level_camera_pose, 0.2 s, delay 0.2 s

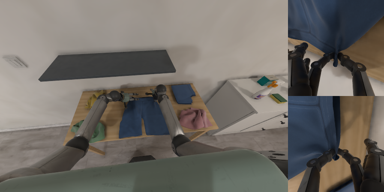R 95 719 542, -11 91 40, -8 -41 91, 0, tips 0 -10 146, 23 78 145, 0 6 148, -23 87 142. L -129 710 517, 31 82 49, -93 37 -3, 0, tips 0 11 145, 23 -78 145, 0 -6 148, -23 -79 145. Base. Head -6 52. Camera 768, 0 79 61, 100 0 0
R524680385489591540492459591000t500500500i500500500m500500500r500500500 L468678379531582549407537497000t500500500i500500500m500500500r500500500 B500500500 E500500

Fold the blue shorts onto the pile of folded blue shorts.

R523682395489591541492458590000t500528483i500501500m500458469r500502499 L466680389530581551407536497000t500473484m500541471 E500499
